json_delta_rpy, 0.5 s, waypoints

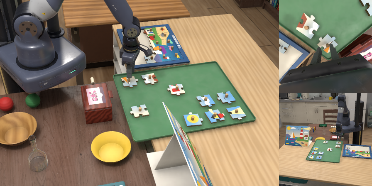R 279 310 57, 0 1 -100, 54 -84 -1, 30. Base. Camera 1191 -486 1011, -55 51 -66, 66 75 3

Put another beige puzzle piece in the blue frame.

{"arm": {"position": {"x": 3.7, "y": -11.8, "z": -8.3}, "rotation": {"roll": -0.2, "pitch": -0.2, "yaw": 0.1}}}
